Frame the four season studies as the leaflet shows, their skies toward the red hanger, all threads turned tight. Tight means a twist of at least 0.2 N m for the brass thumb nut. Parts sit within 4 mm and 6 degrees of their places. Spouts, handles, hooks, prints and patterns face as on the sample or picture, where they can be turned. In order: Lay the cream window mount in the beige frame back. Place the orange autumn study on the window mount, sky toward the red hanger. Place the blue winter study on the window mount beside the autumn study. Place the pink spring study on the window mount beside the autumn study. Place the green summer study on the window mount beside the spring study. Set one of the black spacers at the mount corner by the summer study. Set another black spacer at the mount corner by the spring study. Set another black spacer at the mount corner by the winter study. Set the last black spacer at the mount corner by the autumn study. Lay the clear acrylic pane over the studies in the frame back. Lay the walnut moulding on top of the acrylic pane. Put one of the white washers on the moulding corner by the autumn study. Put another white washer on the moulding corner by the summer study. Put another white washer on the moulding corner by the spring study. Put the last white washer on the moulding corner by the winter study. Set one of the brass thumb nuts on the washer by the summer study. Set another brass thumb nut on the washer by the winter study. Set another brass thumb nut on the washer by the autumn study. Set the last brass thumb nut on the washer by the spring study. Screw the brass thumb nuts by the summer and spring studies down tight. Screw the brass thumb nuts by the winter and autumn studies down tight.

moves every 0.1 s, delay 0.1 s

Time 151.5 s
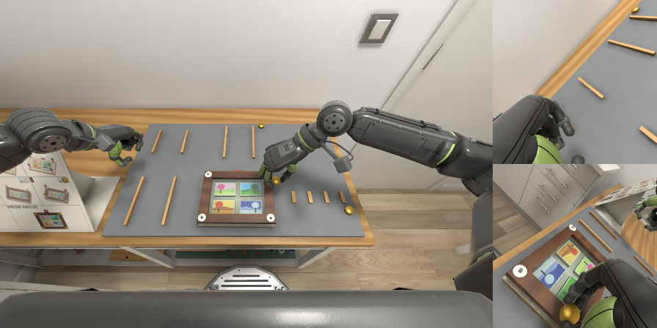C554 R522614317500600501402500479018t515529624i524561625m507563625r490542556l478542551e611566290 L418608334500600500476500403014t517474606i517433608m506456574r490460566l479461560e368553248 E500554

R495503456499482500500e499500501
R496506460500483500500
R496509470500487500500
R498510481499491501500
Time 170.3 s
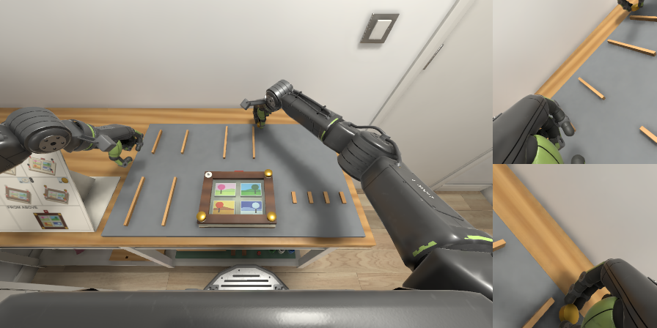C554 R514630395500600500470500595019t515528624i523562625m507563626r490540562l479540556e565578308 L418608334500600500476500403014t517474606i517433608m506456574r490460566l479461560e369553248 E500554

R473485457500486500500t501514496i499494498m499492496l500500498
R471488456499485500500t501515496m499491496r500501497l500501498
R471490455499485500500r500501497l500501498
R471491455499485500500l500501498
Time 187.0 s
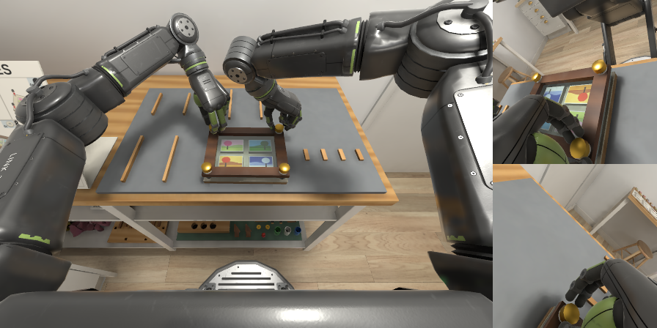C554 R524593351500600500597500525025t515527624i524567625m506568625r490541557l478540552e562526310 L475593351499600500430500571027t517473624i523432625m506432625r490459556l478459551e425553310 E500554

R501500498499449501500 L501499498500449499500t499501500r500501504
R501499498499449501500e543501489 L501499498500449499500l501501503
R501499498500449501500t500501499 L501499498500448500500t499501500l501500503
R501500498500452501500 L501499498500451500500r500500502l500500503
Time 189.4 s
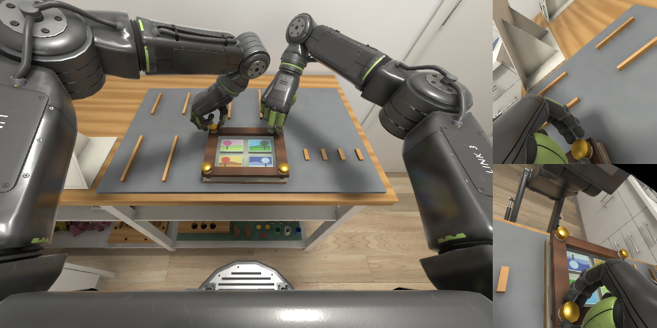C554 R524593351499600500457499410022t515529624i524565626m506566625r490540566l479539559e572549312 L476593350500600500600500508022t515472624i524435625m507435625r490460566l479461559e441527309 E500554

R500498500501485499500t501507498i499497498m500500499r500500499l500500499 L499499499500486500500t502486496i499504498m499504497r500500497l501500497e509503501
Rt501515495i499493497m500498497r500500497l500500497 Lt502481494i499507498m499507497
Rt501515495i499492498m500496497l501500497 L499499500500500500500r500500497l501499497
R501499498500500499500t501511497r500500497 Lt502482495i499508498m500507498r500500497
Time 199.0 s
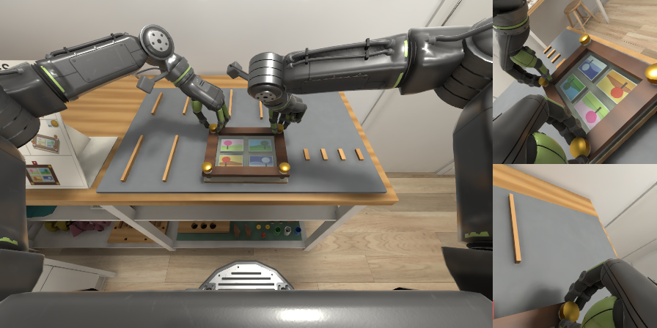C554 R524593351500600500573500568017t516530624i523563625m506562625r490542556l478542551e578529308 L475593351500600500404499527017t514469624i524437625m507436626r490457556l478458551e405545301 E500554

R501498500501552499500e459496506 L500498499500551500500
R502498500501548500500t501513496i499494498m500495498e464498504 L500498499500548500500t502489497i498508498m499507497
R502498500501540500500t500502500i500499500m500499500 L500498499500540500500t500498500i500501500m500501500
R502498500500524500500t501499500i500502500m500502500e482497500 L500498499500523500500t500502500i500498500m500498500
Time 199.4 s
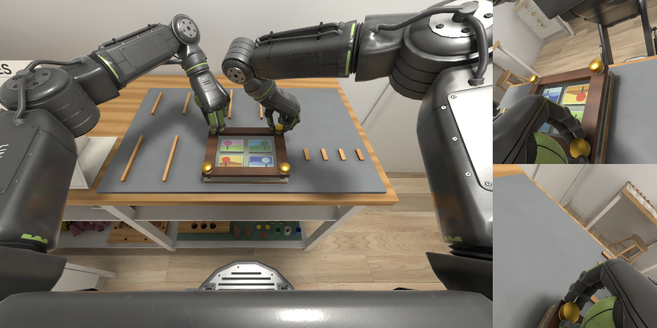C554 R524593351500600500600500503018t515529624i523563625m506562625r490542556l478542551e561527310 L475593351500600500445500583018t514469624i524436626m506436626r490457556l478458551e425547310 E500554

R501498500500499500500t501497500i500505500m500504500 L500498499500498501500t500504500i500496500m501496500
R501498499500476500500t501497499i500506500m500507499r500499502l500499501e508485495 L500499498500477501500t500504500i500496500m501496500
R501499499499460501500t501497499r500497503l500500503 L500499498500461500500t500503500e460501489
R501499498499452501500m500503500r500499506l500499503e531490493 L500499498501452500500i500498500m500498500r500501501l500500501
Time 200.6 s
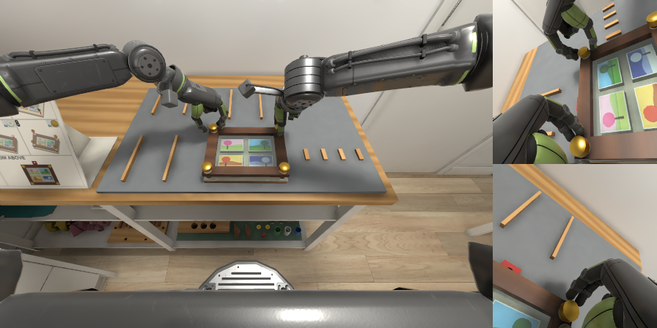C554 R524593351501600500502500600030t515524624i523569625m506569625r490540564l478539559e590521300 L475593351500600500413500450030t515475625i524431626m507430626r490459563l479462558e396536294 E500554

R501499499500465501500 L501499498500465500500r500500502
R501499499500465501500 L501500499500465500500l500499501e506494503
R501499500500465501500 L501499499500465500500e506510508
R500500500500466500500 L500499500500465500500
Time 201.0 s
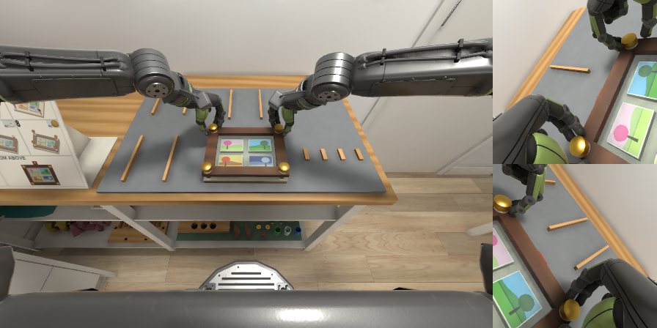C554 R524593351500600500452500588030t515524624i523569625m506569625r490540565l479539560e601525295 L475594350500600500449500414030t515475625i524431626m507430626r490459566l479461559e397529293 E500554

R499499500500466500500 L500498500501465500500
R500499499500465500500e508533504 L501498500501465500500
R500499499500465501500e506545507 L501499499500466500500
R501500499500461500500e498550511 L501499499500462501500
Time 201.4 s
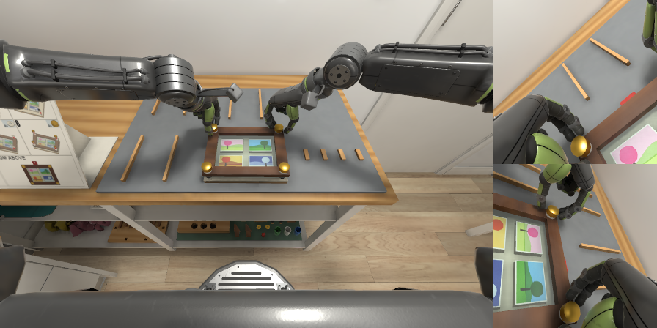C554 R524593351500600500416500554030t515524624i523569625m506569625r490540565l479539560e605533295 L475593351500600500498500400030t515475625i524431626m507430626r490459566l479461559e403529298 E500554

R500499500500456500500 L500499500500457501500
R500499500500452500500 L500499500500453500500
R499498500500449501500 L500500499500450500500e545498515
R499498499500448501500 L500499499500449500500
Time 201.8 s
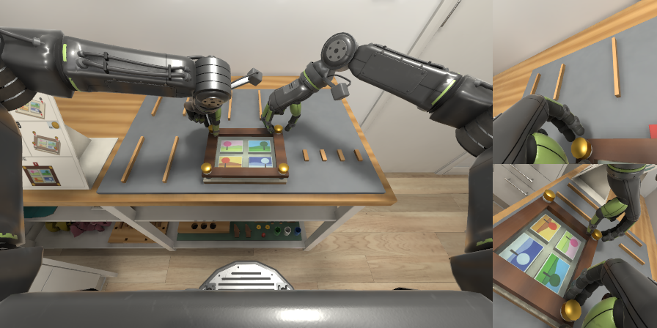C554 R525594351500600500400500492030t515524624i523569625m506569625r490540565l479539560e600549300 L475594351501600500558500419030t515475625i524431626m507430626r490459566l479461559e417528305 E500554

R499498499500448500500m500499500 L500498499500449501500t500498500i499503500m499502500e545496509
R499497500501448500500t501502500i500499500 L500498499500449501500t500495499i499503499m499503499
R499498500501448499500t501509498i500496499m500496499r500501499l500500498e443493518 L500498500500449500500t501491498i499505499m499505498r500500498l500500498e537503506
R499498500500454499500t500510500i500490500m500493500r500500501l500499500 L499500499500455500500t500495500i500505500m500506500r500501500l500500501e531503504
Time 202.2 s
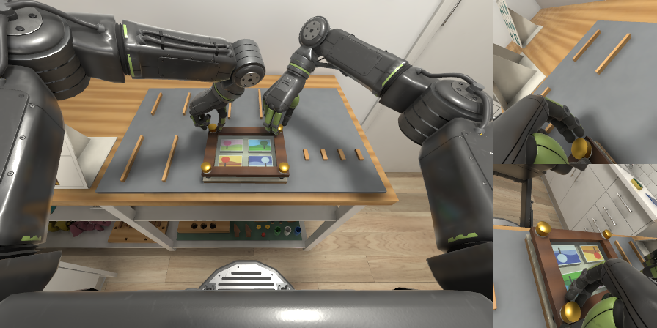C554 R524593351499600500427499432029t515525624i523569625m506568625r490540565l479539560e581551310 L476593351500600500596500472026t515473625i524433626m506432626r490459566l479461559e435527309 E500554

R499497500500463499500m500496500 L499499500501464500500t500501500l500500501e523502502
R500498499501477499500t499497501i500502500m500501500l500500501e475492504 L499499499501478500500i500498500
R500499499501490499500t500506498i499500499m500497498r500500499l500501499 L499499499500491500500t501495499i500502499m500502499
Rt501514495i499496498m500494497r500500497l501500497 L500499499500498500500t502485496i499506498m500504497r500499498l501500498
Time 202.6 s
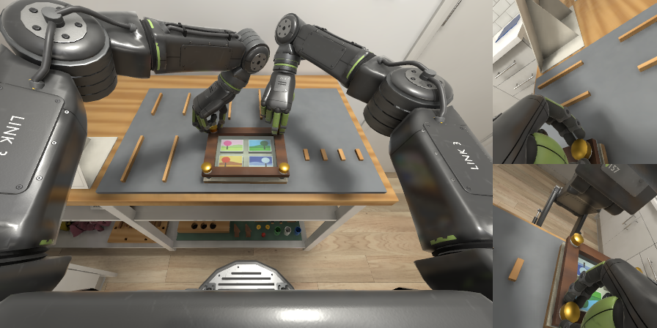C554 R524593351499600500474500403022t515529625i524565626m506566625r491540566l479539559e565548313 L476593351500600500596500526022t514473624i524435625m506437626r490460566l478461560e445528310 E500554

Rt501509497i499497499m500496498l501500497 Lt503482495i499508498m500506497r500500497
Rt501510497i499496499m500495498r500500497 Lt502489497i499504499m500503498l501500497
R500499498501507499500t501510497m500494498r500500497l500500497 L499499499500508500500t502487497i499506499m500505498r500500497l501500497
R500499499501519499500t501513496i499493498m500492498 L499499499500519500500t502485496i499507498m500506498r500500497
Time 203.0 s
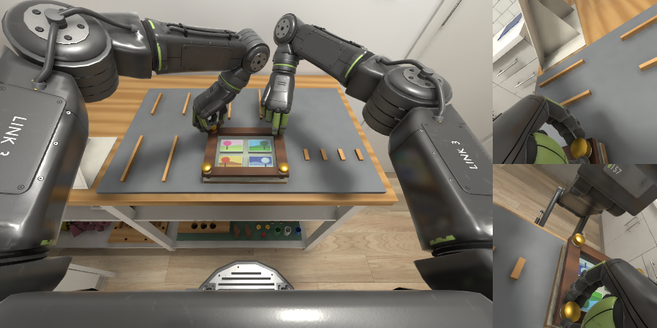C554 R524594351500600500474500403019t516531624i523565625m506566625r491540563l479539556e564547313 L476594350500600500597500526019t514471624i524436625m506437625r491460563l479461557e445528310 E500554

R500499499500532500500t501514496m499491498r499500497e531502495 L499499499500532500500l500500498e488487495
R500499498500544500500i499493498r499500497l500501498 L499499499500543500500t502482494i499509497m500507497r500500497l500500498
R500499498501550500500t501516495i499492498m499490497l500501498 L499499499500549500500l500500498
R500500498501552500500t502518494i499491497m500490496r500501497e552501480 L499499499500550499500t502481494r499499497l500499498e469487491
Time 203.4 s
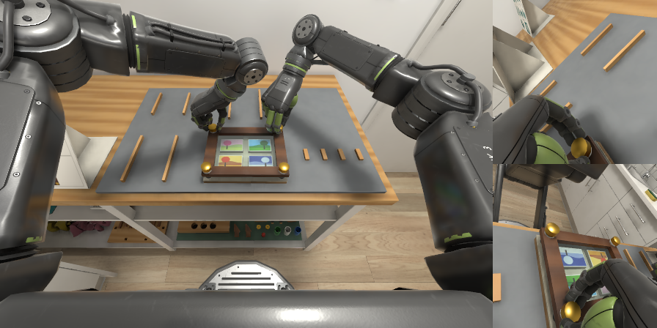C554 R524593351501600500429500429018t515531624i523564625m506565625r490540559l479540553e577548311 L476593351500600500597500474018t515470624i524437625m506437625r491460560l479461554e439523308 E500554

R500500499500552500500l500501498 L498499499500550499500t502480493i498510497m499508497l500499498
R500500499500552500500i499492498e543494476 L498499499499551500500
R500500499501550500500 L499499499499548500500r500499499l500499498
R500500499501547500500t501518494r500502499l500501499e527479479 L499499498500545500500
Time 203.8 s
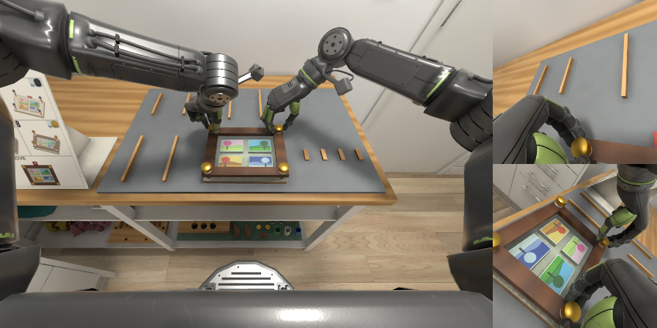C554 R524594351501600499400501498018t516531624i523564625m506565625r490541557l478541551e597548302 L476594351500600500553500415018t515469624i524436625m506438625r490460557l479460552e424519304 E500554

R500500499501544500500 L499499498500542499500e463505484
R501500499501541500500 L499499498500539499500t501481494r500499499l500499499
R501500499501538500500 L499500499500537499500
R501500499500537499500 L499500499499536499500
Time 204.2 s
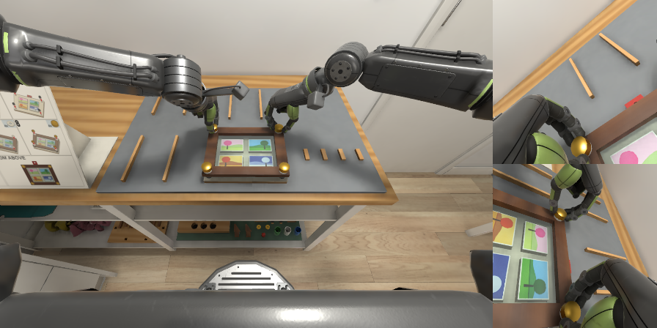C554 R524593351500600500418500557018t516532624i523564625m506565624r490542556l478542551e606538295 L476593351500600501495501400017t515469624i524435625m506437625r490458556l478458551e409520297 E500554

R501500499500537499500e494493503 L499499499499535500500e482503489
R501500499500538499500 L500499499499536500500t500483494i498513496r499499500
R501499499500538500500 L500499499500535499500
R501499500500536499500 L500499499500534499500
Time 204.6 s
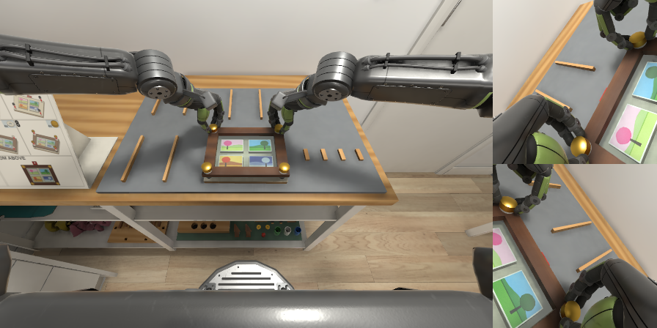C554 R524593351500600500459500591018t516532624i523564625m506565625r490542556l478542551e604533295 L475593351499600500444500417017t515468624i524435626m505437625r490458556l478458550e400523293 E500554

R501499500500535499500 L501499499499534499500e490535504
R502499500501536499500 L501499499499535499500
R502499500501539499500 L500499499499537499500
R502499500500541500500e464495517 L500499499499540500500
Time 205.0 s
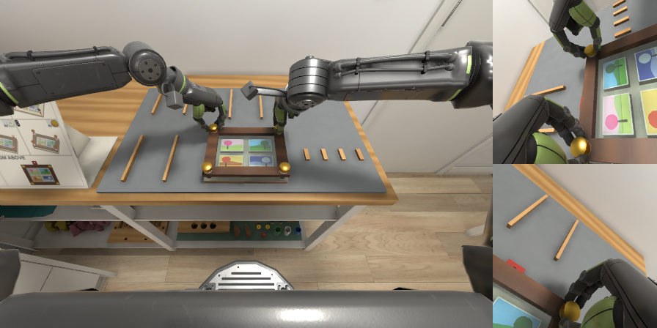C554 R524593351500600500510500599018t517531624i523564625m506564624r490542556l478542551e596531301 L475593351500600501411501455017t514468624i524435625m505436625r489457556l478458550e396535293 E500554

R502499500500545500500t498518493m500492497r499501500 L501499499499544501500
R502498500500550499500e457499516 L501499499500549500500
R502499500500552499500e454496513 L501499499499551500500
R502499499500553499500e454492509 L501499499499551500500
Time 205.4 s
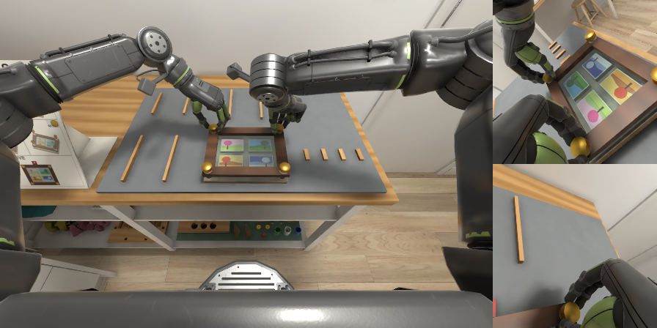C554 R524593351500600500571500571018t515530624i523562625m507564624r490543556l478542551e579529308 L475593351500600501402500520017t514468624i524435625m505436625r489457556l478458550e404544300 E500554

R503498499500553499500e458495506 L501498498500551500500
R503498499500551500500t501516496i500496499m499495499e462497504 L501498498500550500500t501487496i499509497m500507497
R502497499500543500500t501506499i500499500m500498500e469498502 L501498498500542501500t500496499i500503499m500503499
R502497499500530500500t501499500i500502500m500501500e478499501 L500498498500530501500t500501500i500499500m500499500
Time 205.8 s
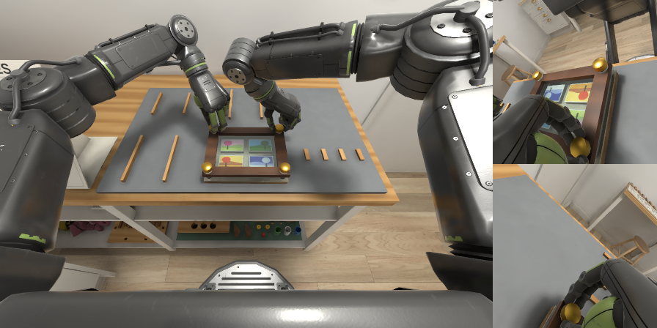C554 R524594351500600501600500504018t514529624i523561625m506564625r489543556l478542551e562527310 L476594351501600500440501580018t513469624i524436625m505437625r489457556l478458550e424546309 E500554

R501498498499507500500t501498500i500504500m501503500 L500498498500506501500t500503500i500496500m500497500
R501499498499483501500t501498499i500504500m500504499 L499499498500483501500t501503500i500495500m500495500
R500499498499464501500m500503500e518487495 L499499498501465500500
R500499498499453501500 L500499498501454500500
